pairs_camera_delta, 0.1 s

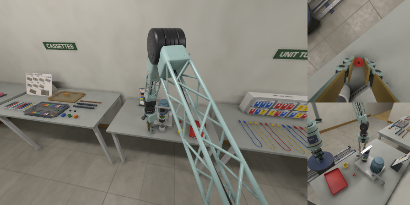R -34 266 1007, 0 81 58, -56 -48 67, 27. Camera 834, 0 -81 -58

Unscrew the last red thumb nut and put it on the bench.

position x=+0 y=+6 z=+4 rotation rx=+0.1 ry=-0.1 rz=-0.1 grip=-11
